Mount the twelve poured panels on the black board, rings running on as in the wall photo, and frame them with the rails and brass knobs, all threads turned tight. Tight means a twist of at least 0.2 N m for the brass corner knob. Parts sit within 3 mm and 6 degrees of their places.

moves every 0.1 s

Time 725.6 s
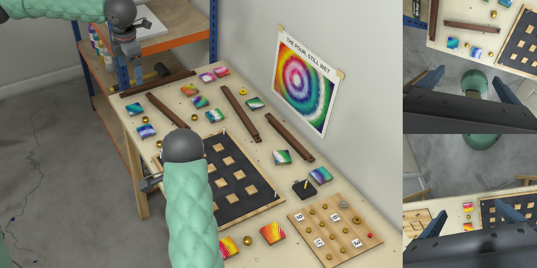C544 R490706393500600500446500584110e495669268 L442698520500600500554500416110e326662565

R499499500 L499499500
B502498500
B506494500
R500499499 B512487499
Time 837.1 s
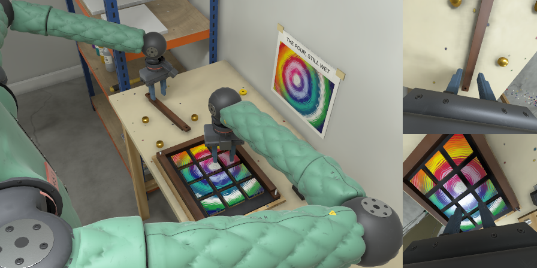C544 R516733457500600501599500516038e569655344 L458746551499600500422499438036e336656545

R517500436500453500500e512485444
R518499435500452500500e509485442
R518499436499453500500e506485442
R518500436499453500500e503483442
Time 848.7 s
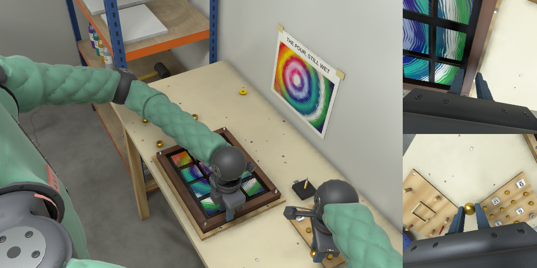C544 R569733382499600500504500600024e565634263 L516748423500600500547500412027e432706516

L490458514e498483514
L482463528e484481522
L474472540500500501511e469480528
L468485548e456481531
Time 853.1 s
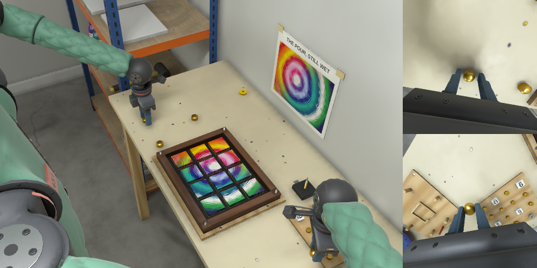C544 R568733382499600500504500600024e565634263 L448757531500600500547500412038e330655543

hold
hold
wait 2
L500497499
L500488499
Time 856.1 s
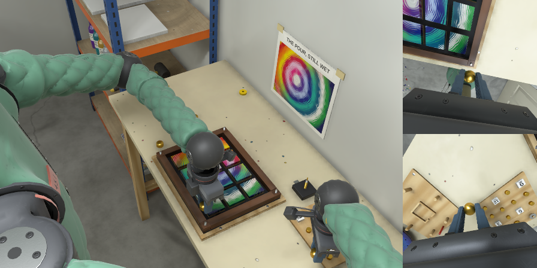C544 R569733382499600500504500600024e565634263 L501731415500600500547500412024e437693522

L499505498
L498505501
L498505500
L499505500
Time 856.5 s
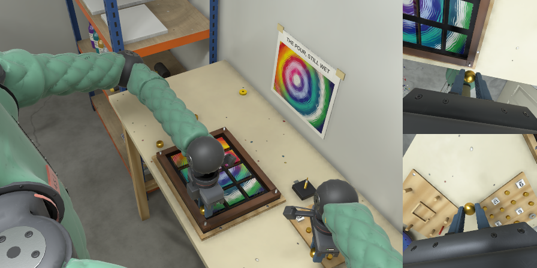C544 R569733382499600500504500600024e565634263 L501733414500600500547500412024e437693521

L500504500
L499502501
L499501500
hold
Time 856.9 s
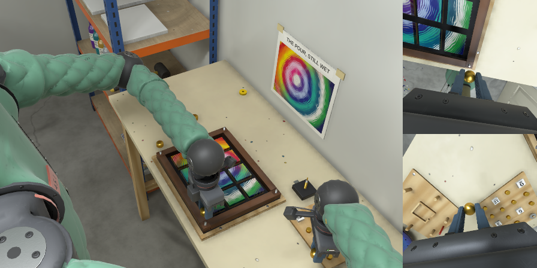C544 R569733382499600500504500600024e565634263 L501735414500600500547500412024e436694521

L498500500
hold
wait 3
L499499501
L498499502
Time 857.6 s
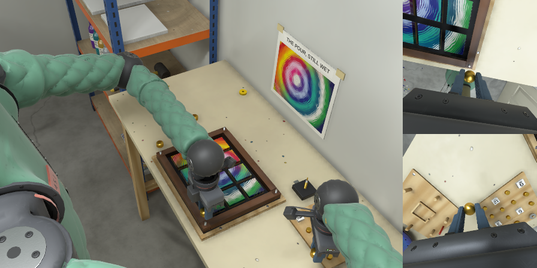C544 R569733382499600500504500600024e565634263 L501736415500600500547500412024e436694521

L497499501
hold
hold
hold
L500509501
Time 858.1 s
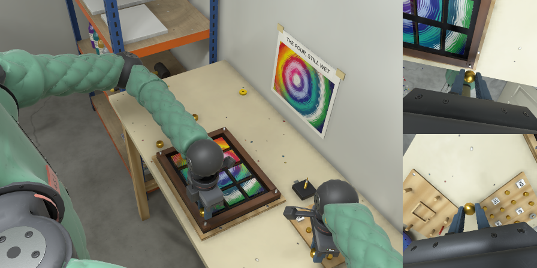C544 R569733382499600500504500600024e565634263 L501736415500600500547500412024e436694521

L501518501
L500521501
L499517500
L498513500
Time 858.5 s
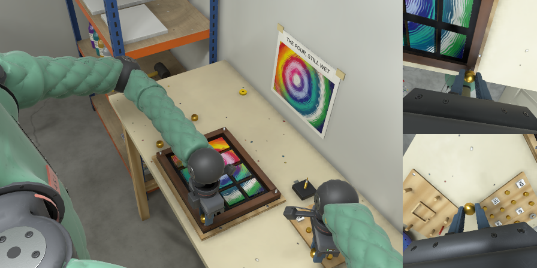C544 R569733382499600500504500600024e565634263 L501744415500600500547500412024e434698520

L499508501
L499505501
L500502500
hold
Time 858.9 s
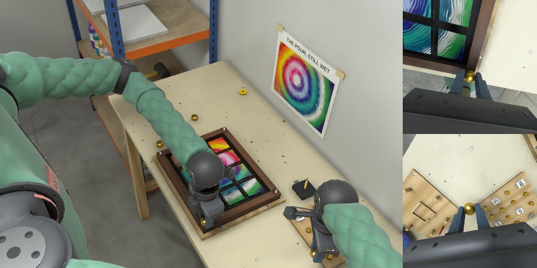C544 R569733382499600500504500600024e565634263 L502747415500600500547500412024e433699520

L499499499
L497499499
hold
L497498500
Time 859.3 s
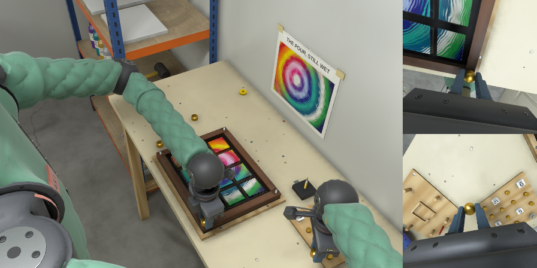C544 R569733382499600500504500600024e565634263 L501747415500600500547500412024e433699520

L497498500
L497499501
L498499502
hold
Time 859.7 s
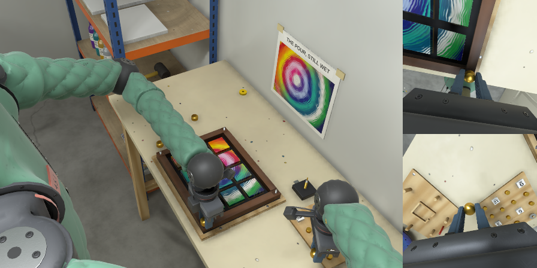C544 R569733382499600500504500600024e565634263 L501747415500600500547499412024e432699520

L499499501
hold
L499500500
hold
hold
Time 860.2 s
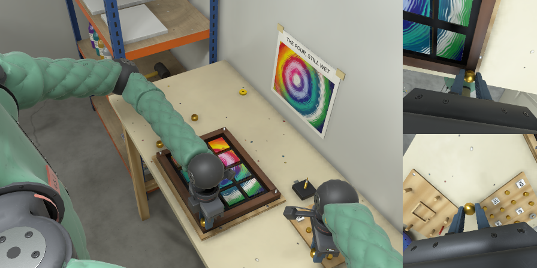C544 R569733382499600500504500600024e565634263 L501748415500600500547500412024e432699520

hold
L498501500
L498503500500500500511
hold
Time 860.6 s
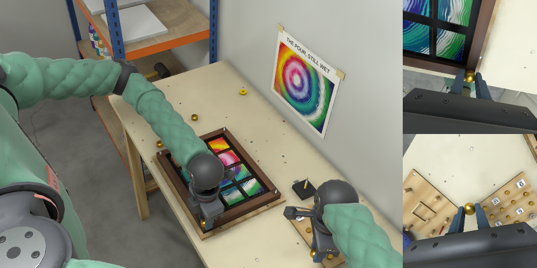C544 R569733382499600500504500600024e565634263 L501748415500600500547500412027e432699520

hold
hold
R499497501500499500500 L499497501e503496501
R497493506500495500500 L499485500e506491502
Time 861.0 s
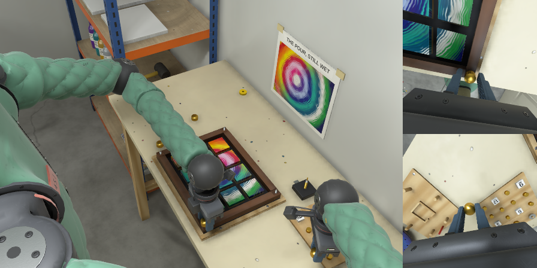C544 R569733382499600500502500600024e565634263 L501748415500600500547500412035e432699520

R495489513500489499500 L499472501
R492491526500481499500 L498464508500498500500
R489496538500475500500 L497465518500496500504
R487498549500470500500 L496476535500495500500
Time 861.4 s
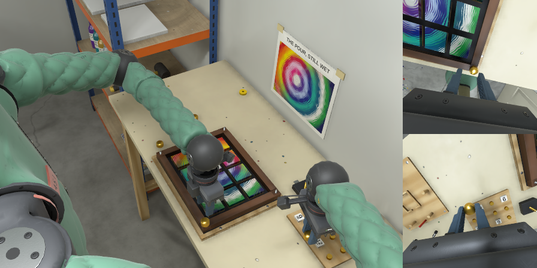C544 R566731395499600500472500596024e569633274 L501734420500600500550500413039e433693524

R486499554500467500500 L495491550500495500500
R484498558500463500500 L494497561500495500500e456480530
R484498558500462500500 L493498565500495500500e453478529
R485497556501463500500 L494498566500494500500e453479525
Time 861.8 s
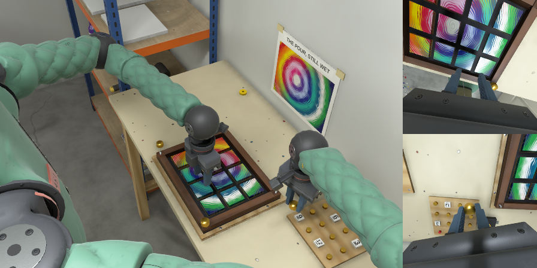C544 R560731419499600499426500567024e574634298 L499734447500600500556500417039e415685536

R485498556501464500500 L494498567500492500500e451480522
R487498549501469499500 L494499565500490500500e455482517
R488498542500472499500 L494499567501489500500e457483515
R492499529500479500500 L495499567501488500500e461484512
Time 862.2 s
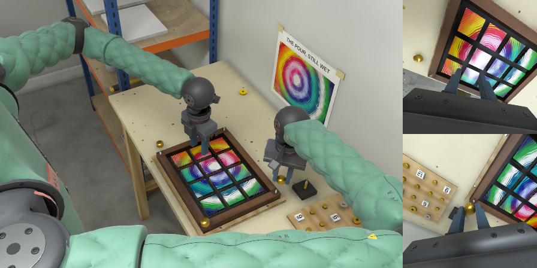C544 R554731440500600499404500528024e575634320 L496734476500600499568500427039e393676544

R495501517501485500500 L495498566501488500500e464484510
R498503506501492500500 L495498565501489500500e468486507
R499504500 L495498564500491500500e472488505
R500504498 L495498564500493499500e476487504
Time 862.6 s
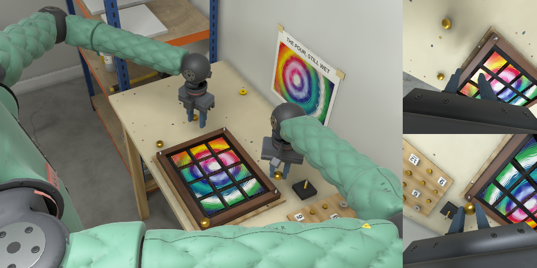C544 R553733443500600500402500518024e574635325 L494733505500600499579499438039e377669548

R500504498 L495499565501495500500e482489503
R500503499 L495502560501496500500e487492502
R500503499 L495505553501495500500
R500502499 L497512538501495500500
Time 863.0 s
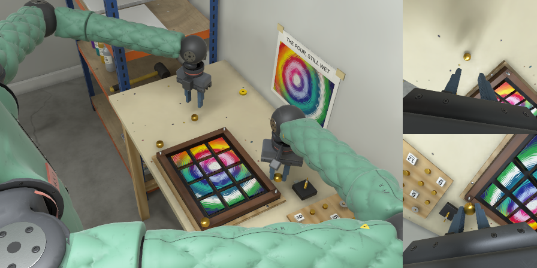C544 R553735443500600500402500518024e574636326 L492736530500600500583500444039e368664549

R500502498 L498519522500496500500
R499501498 L499520509
R499501498 L500516502501499500500
R499500499 L500510498
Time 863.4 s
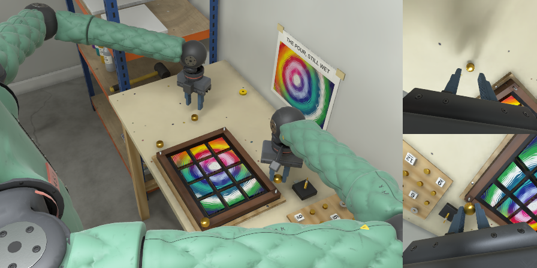C544 R554736443500600500402500519024e574637326 L492744535500600500585500447039e367666548

L499506498
R499499499
hold
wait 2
R500499498
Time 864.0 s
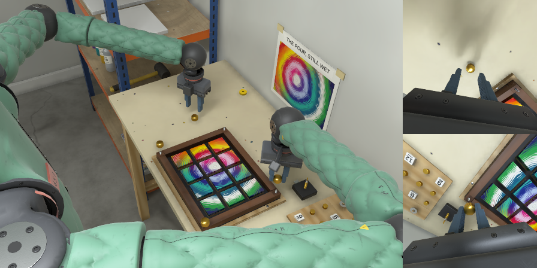C544 R553736443500600500402500518024e574637326 L492745534500600500585500447039e368667548

hold
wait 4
R500498498 L500498498
hold
R500499498 L500498498
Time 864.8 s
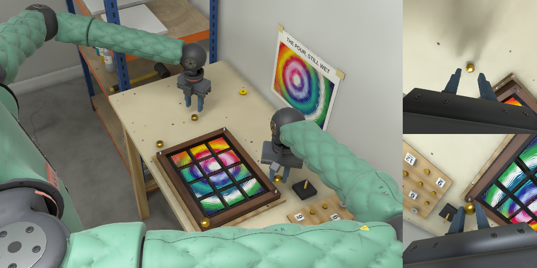C544 R554736443500600500402500519024e574637326 L492745534500600500585500447039e368667548

hold
hold
R501508499
R501517499
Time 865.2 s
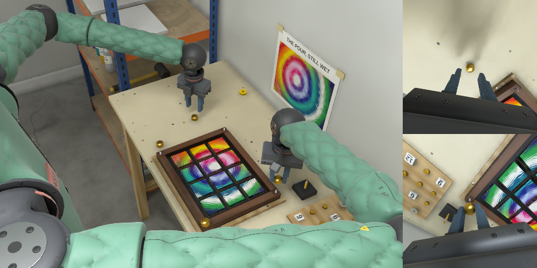C544 R554738443500600500402500519024e574638326 L492745534500600500585500447039e368667548

R500521498
R501517499e498512511
R500513498e498510511
R499508499e499507507
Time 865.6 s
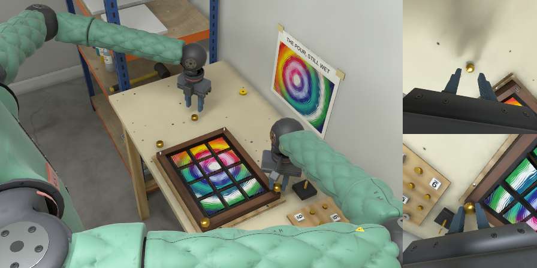C544 R554746443500600499402500519024e574642327 L492745534500600500585500447039e368667548

R499505499 Le507502500
R500502500
R501499499
R501499498 L500499498
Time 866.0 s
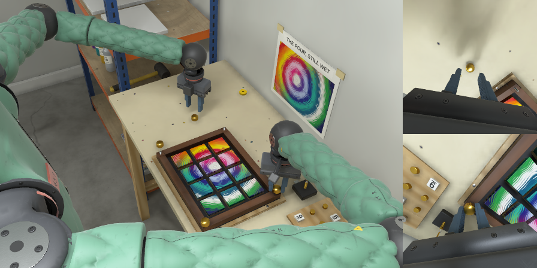C544 R554748443500600500402500519024e574642328 L492745534500600500585500447039e368667548

R501498497
R500499497 L500500499
L500508498
R499498497 L500516497
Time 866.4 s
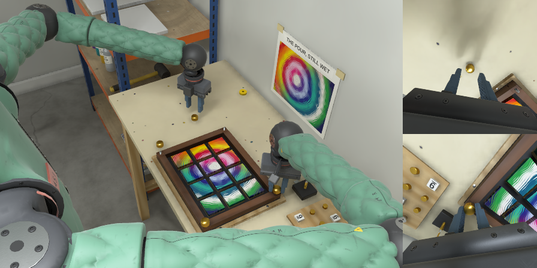C544 R554748443500600500402500518024e574642328 L492747534500600500585500447039e368668548

R499498498 L500519497
R499498499 L500517498
R499499500 L500512498
L499509499
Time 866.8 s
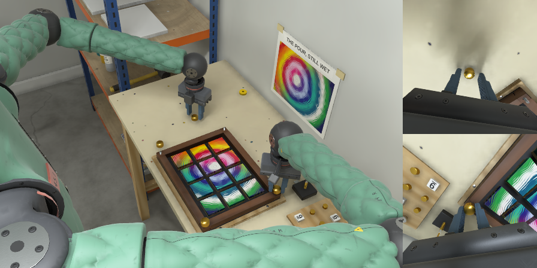C544 R554748443500600500402500519024e574642328 L492755534500600500585500447039e369671547

R500499499 L499507499
R500499498 L499504499500500499461
R500499498
hold
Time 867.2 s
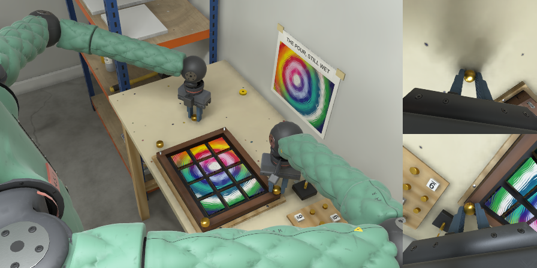C544 R554748443500600500402500518024e574643328 L492757534500600500585499447024e369672547

hold
L500497499
L500488499
L501477498500499500500
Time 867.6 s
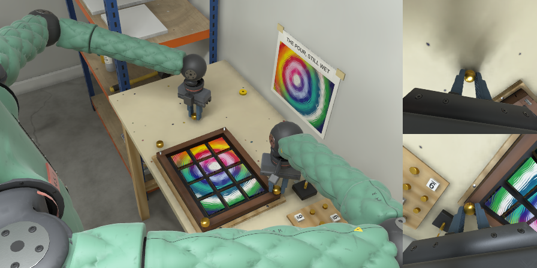C544 R554748443500600500402500519024e574643328 L492754534501600500585499447024e369671547

L504465495500493500500
L508458490500484501500e513492503
L517455483500471501500e523495502
L526459476500460500500e532504499
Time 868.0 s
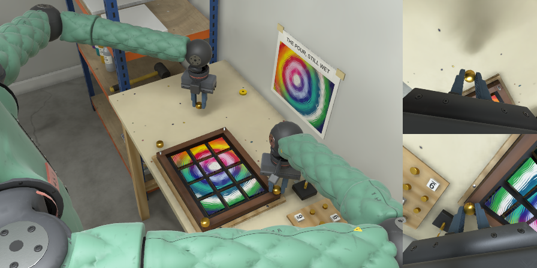C544 R554748443500600500402500519024e574643328 L498737529500600500597500477024e372667548

L532469470500455500500e540511496
L535480467500454500500e544515494
L534488468500453500500
L530494471500453500500
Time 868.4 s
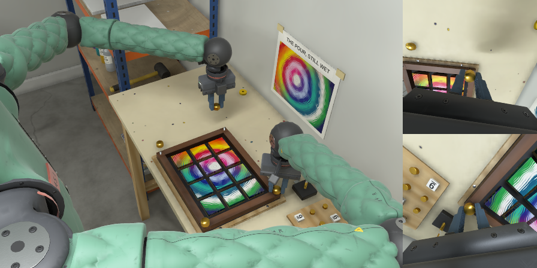C544 R554748443500600500402500518024e574643328 L512730516500600500590500544024e387672546

L522499478500462500500
L513501485501475500500
L506502492501487500500
L501505497
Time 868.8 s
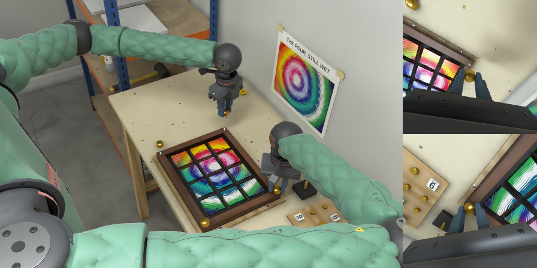C544 R554748443500600500402500518024e574642328 L518731511500600500571500570024e395678543

L500506499
L500505499
L500504499
L499503498
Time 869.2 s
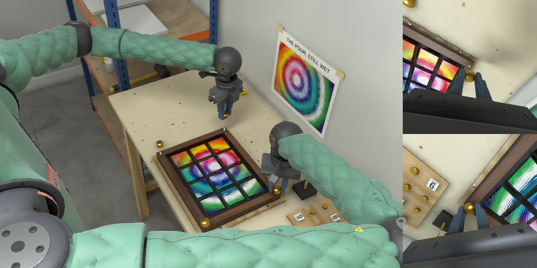C544 R554748443500600500402500519024e574642328 L518735511500600500571500570024e395679543

L499502498500500499500
L500500499
L500500499
hold
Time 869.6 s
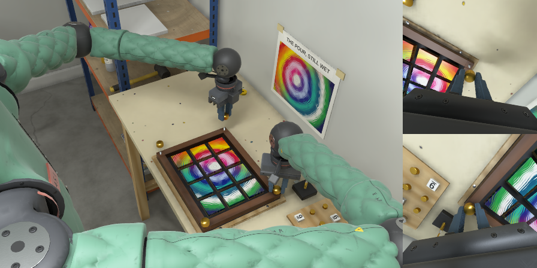C544 R554748443500600500402500519024e574642328 L518736511500600500571500570024e395679543

hold
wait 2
L500508498e507503498
L500518498
L500520498
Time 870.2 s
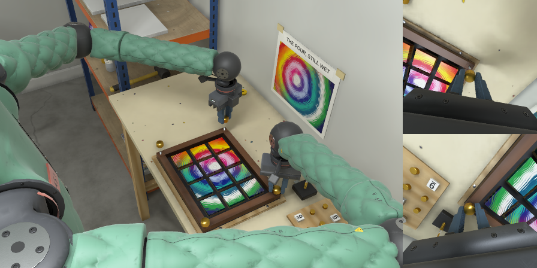C544 R554748443500600500402500519024e574643328 L518740511500600500571500570024e395680543

L499518498
L499513499
L499507499
L499503499500500500500
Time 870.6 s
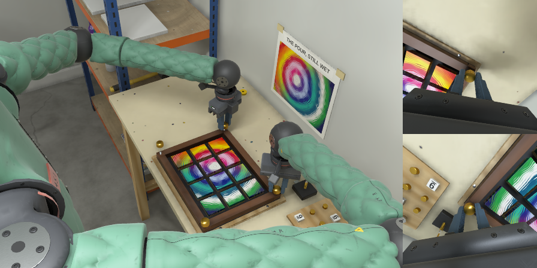C544 R554748443500600500402500519024e574643328 L518746511500600500571500570024e395683541

L499502499
L500500500
L501499499
hold
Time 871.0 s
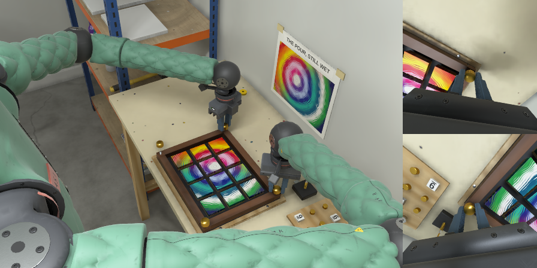C544 R554748443500600500402500519024e574643328 L518747511500600500571500570024e395683541

L501498498
L500498497
hold
hold
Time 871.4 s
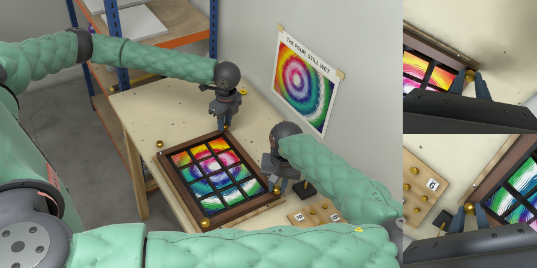C544 R554748443500600500402500518024e574643328 L518747511500600500571500570024e395684541

L499498498
L498499498
L498499499
R500501499 L499499499
R500503499500504500500 L500499499
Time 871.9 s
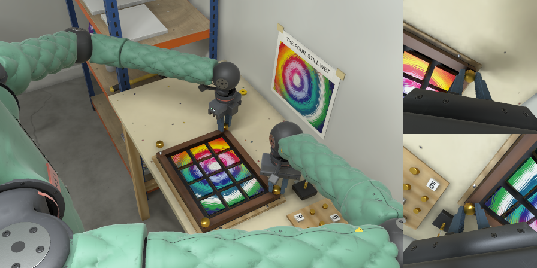C544 R554749443500600500402500519024e574643328 L518748511500600500571500570024e395684541

R500502498500522500500
R501502498500543500500
R501502498500553500500
R501502498500554500500
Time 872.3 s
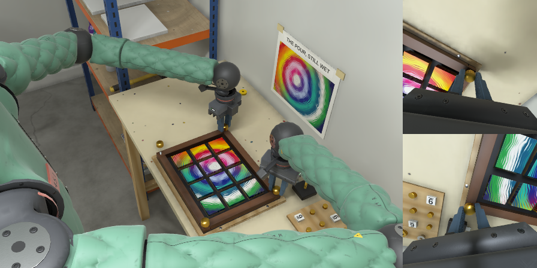C544 R554749443500600500424500564024e573646327 L518748511500600500571500570024e395684541

R500502498500556500500
R500502498500555500500e498512502
R500502498500554500500
R500502498500556500500
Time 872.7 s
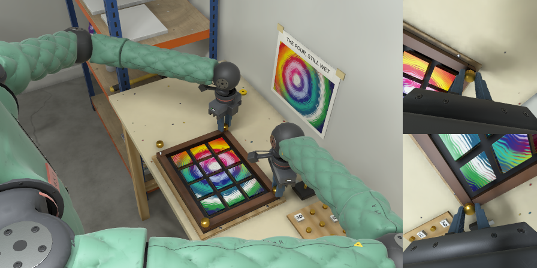C544 R554749442499600500494500600024e573649325 L518748511500600500571500570024e395683541

R500502498500556500500
R500502498500555500500
R499502498500556500500e498512501
R499502498500555500500
